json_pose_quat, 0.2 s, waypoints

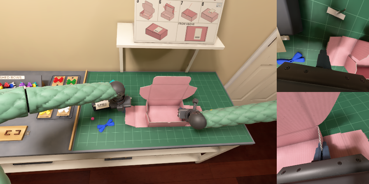R 676 -136 31, 70 -1 -71, -2 -100 0, 2. L 659 237 49, -1 -16 -99, 0 -99 16, 0. Base. Camera 249 223 796, 59 -9 -80, -5 -100 7
{"right": {"position": [0.676, -0.136, 0.031], "rotation": [0.005, 0.925, -0.007, 0.381], "gripper": 0.002}, "left": {"position": [0.659, 0.237, 0.049], "rotation": [0.082, 0.997, -0.002, -0.003], "gripper": 0.000}, "base": [0.000, 0.000, 0.000]}

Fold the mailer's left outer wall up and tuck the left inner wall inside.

{"right": {"position": [0.675, -0.132, 0.030], "rotation": [0.000, 0.924, -0.003, 0.383], "gripper": 0.000}, "left": {"position": [0.658, 0.221, 0.051], "rotation": [0.198, 0.980, -0.004, 0.009]}, "base": [0.000, 0.000, -0.001]}
